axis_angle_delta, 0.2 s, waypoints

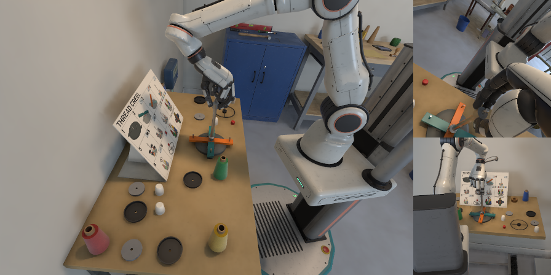R 439 -219 231, 0 -1 -100, -96 28 0, 15, tips 16 48 175, 33 82 177, 9 87 178, -14 61 79, -31 59 72. Base. Camera 634 458 666, -18 -72 -66, -98 18 8

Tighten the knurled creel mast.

position: 0.1 0.3 0.1; rotation: 0.52 0.17 -0.84 1.2; gripper: 0.0; thumb: 0.5 2.2 -0.8; index: -0.2 -0.8 -0.3; middle: -0.1 -1.6 -0.7; ring: 0.0 0.0 0.0; little: 0.1 0.0 0.0
base: 0.0 0.0 0.0
